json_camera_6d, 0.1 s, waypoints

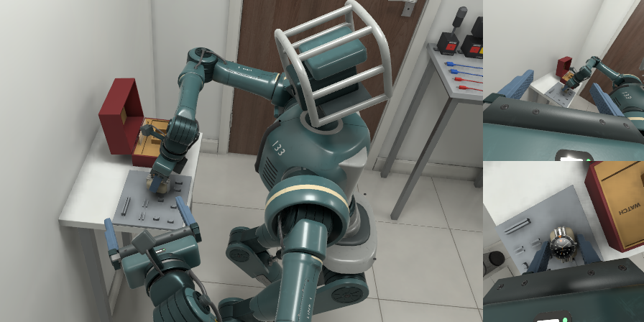R -226 53 1234, -40 61 69, 27 -64 72, 52. L -160 92 756, -39 -56 73, 92 -28 27, 110. Base. Camera 946, 9 -72 -68
{"right": {"position": [-0.226, 0.053, 1.234], "rotation": [-0.877, -0.471, -0.094, 0.266, -0.640, 0.721], "gripper": 0.052}, "left": {"position": [-0.160, 0.092, 0.756], "rotation": [-0.050, -0.779, -0.624, 0.921, -0.278, 0.274], "gripper": 0.110}, "base": [0.000, 0.000, 0.000]}

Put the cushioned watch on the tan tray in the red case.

{"right": {"position": [-0.226, 0.052, 1.233], "rotation": [-0.879, -0.467, -0.096, 0.260, -0.640, 0.723], "gripper": 0.039}, "left": {"position": [-0.160, 0.092, 0.756], "rotation": [-0.050, -0.779, -0.624, 0.921, -0.278, 0.274], "gripper": 0.110}, "base": [0.000, 0.000, 0.000]}
